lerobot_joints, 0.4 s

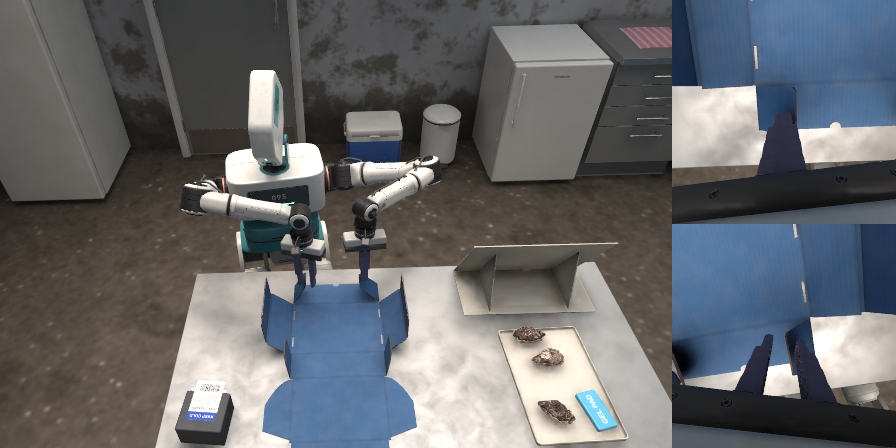R joints 124 3 -107 91 -59 76 -72, 401 52 88, 7 1 -100, -46 -88 -5, 31. L joints 123 58 -107 120 105 -87 57, 401 240 78, 11 -2 -99, -5 -100 1, 0. Torso joints 203. Base. Camera 1539 -30 1333, -74 12 -66, 17 98 -2
{"right_j1.pos": 124.5, "right_j2.pos": 2.9, "right_j3.pos": -106.5, "right_j4.pos": 90.8, "right_j5.pos": -58.9, "right_j6.pos": 76.1, "right_j7.pos": -72.5, "right_grip.pos": 24, "left_j1.pos": 122.7, "left_j2.pos": 57.9, "left_j3.pos": -106.9, "left_j4.pos": 119.7, "left_j5.pos": 105.2, "left_j6.pos": -87.3, "left_j7.pos": 56.8, "left_grip.pos": 0, "t1.pos": 203.4, "forward.pos": 0.0, "left.pos": 0.0, "turn_left.pos": 0.0}

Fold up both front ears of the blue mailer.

{"right_j1.pos": 120.0, "right_j2.pos": 4.7, "right_j3.pos": -111.8, "right_j4.pos": 78.6, "right_j5.pos": -54.6, "right_j6.pos": 73.2, "right_j7.pos": -56.6, "right_grip.pos": 57, "left_j1.pos": 127.0, "left_j2.pos": 53.2, "left_j3.pos": -103.4, "left_j4.pos": 130.7, "left_j5.pos": 112.4, "left_j6.pos": -86.5, "left_j7.pos": 66.0, "left_grip.pos": 0, "t1.pos": 203.4, "forward.pos": 0.1, "left.pos": -0.1, "turn_left.pos": 0.0}
